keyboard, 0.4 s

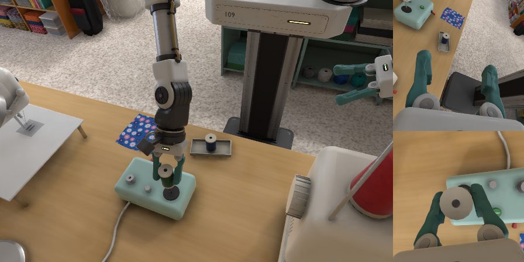R -104 517 314, -16 84 -53, -96 -1 26, 32. L 285 365 433, -87 42 28, 24 -14 96, 72. Camera 665, -5 75 66, 100 7 0

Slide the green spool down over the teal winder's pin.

R> a1 f26 s1 x10
